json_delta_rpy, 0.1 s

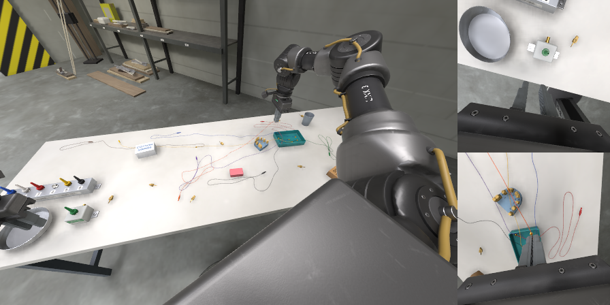R 544 -600 128, 0 0 -100, 93 -37 -1, 1. L 530 355 142, 0 0 -100, -31 -95 0, 22. Base. Head -32 48. Camera 117 -42 599, 57 -35 -74, -53 -85 0

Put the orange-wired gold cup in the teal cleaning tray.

{"right": {"position": {"x": -13.1, "y": -18.2, "z": -9.9}, "rotation": {"roll": 0.0, "pitch": 0.0, "yaw": 1.8}, "grip": 0.00}}
